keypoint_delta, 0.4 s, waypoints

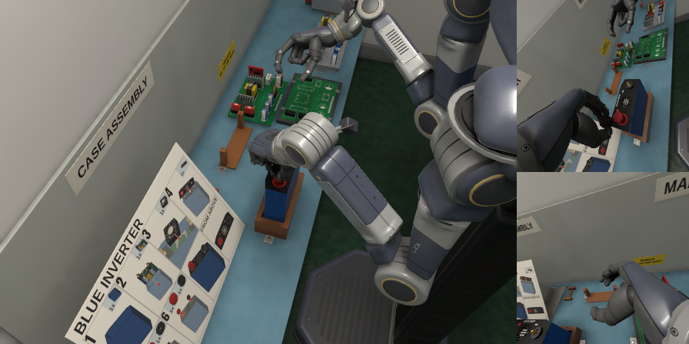R 96 697 862, -40 64 -65, -85 0 52, 50, tips 15 14 124, 24 79 125, 6 80 125, -10 40 66, -21 39 60. L 51 706 558, 0 100 -1, 45 -1 -89, 18, tips 16 -30 124, 24 -64 125, 7 -62 125, -10 -43 56, -22 -41 51. Base. Camera 950, 2 79 62, 100 -2 0

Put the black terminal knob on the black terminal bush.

R500500500496500503504500498t500500500i500500500m500500500r500500499l500500500 L526501570499500518500499484t501488497i499506498m500506498r500500500l501501501
